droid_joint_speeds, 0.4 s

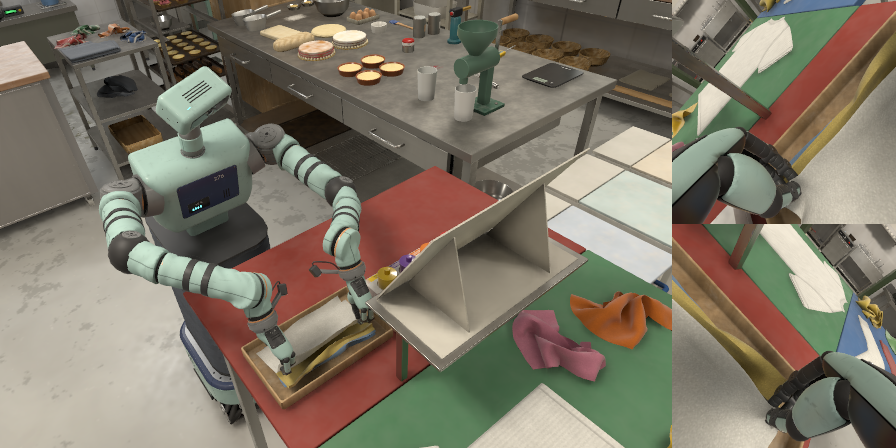R joints 111 40 -97 62 -111 68 -148, 705 -112 888, -15 0 -99, 99 -1 -15, 0, tips 13 34 104, 18 45 105, 3 46 104. L joints 88 31 -45 60 79 -98 69, 706 103 886, -14 0 -99, -99 1 14, 0, tips 14 -37 102, 18 -48 104, 3 -44 104. Torso joints 153. Base. Camera 1368 -371 1828, -66 43 -62, 59 80 -7

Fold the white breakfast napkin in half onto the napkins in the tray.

[-0.10, -0.20, 0.03, -0.41, 0.09, -0.05, -0.22, 1.00, 0.000, 0.000, 0.000, 0.000, 0.000, 0.000, 0.000, 0.000, 0.000, 0.07, -0.15, -0.01, -0.40, -0.12, 0.25, -0.28, 1.00, 0.000, 0.000, 0.000, 0.000, 0.000, 0.000, 0.000, 0.000, 0.000, 0.000, 0.000, 0.000, 0.000]
